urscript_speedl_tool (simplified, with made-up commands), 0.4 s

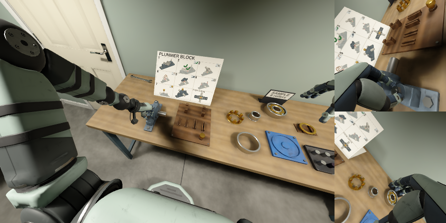R 442 255 220, 0 100 0, 25 0 97, 81, tips 13 -10 103, 18 89 104, 3 90 105, -11 90 102. L -106 512 365, 1 100 -1, -77 0 -64, 5, tips 13 -27 104, 14 -52 105, 6 -38 53, -8 -35 48. Base. Head 14 52. Camera 598, 0 79 62, 100 0 0

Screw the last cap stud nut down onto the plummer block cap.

right: speedl(in_tool([0.001, 0.001, 0.000, 0.00, 0.00, 0.00]), a=5)
right: rq_move(0)
right: set_thumb([0.000, 0.000, 0.000])
right: set_index([0.000, 0.000, 0.000])
right: set_middle([0.000, 0.000, 0.000])
right: set_ring([0.000, 0.000, 0.000])
left: speedl(in_tool([-0.002, -0.001, -0.002, 0.00, 0.01, 1.00]), a=5)
left: rq_move(244)
left: set_thumb([0.001, 0.030, 0.011])
left: set_index([-0.002, -0.031, 0.010])
left: set_middle([0.000, 0.003, 0.003])
left: set_ring([0.000, 0.000, 0.000])
set_base([0.000, 0.000, 0.000])
set_head([0.00, 0.00])
